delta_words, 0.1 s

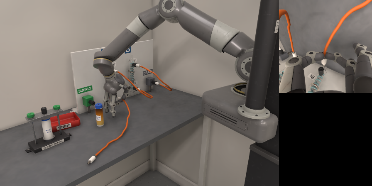R -105 500 1208, 26 89 36, -69 44 -58, 1, tips 0 -16 157, 30 95 176, 0 8 161, -30 95 177. Base. Camera 581, -1 35 94, 100 2 0

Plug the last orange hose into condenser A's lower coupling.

R left 2 away 20 tipaway 1 ccw 3 tipright 1 close 1t500519488i500500500m500468475r500500500 B500500500
